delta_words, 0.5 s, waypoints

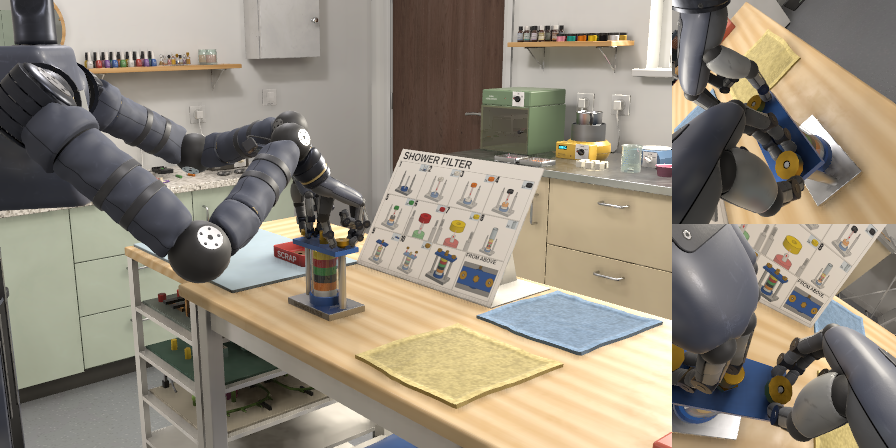R 5 368 1431, 0 100 0, 92 0 39, 23, tips 12 28 124, 24 66 125, 7 65 124, -10 40 62, -21 39 56. L -63 368 1520, 0 100 1, -47 -1 88, 23, tips 17 -29 124, 24 -67 125, 6 -67 124, -9 -40 60, -21 -39 54. Base. Camera 1370, 0 23 97, 100 2 0

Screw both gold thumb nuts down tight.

R up 1 away 1 ccw 42 open 5t501498500i500503500m500502500r500500501l500500501 L right 0 ccw 42 open 3t499502500i500498500m501499500r500500501l500500501 B500500500
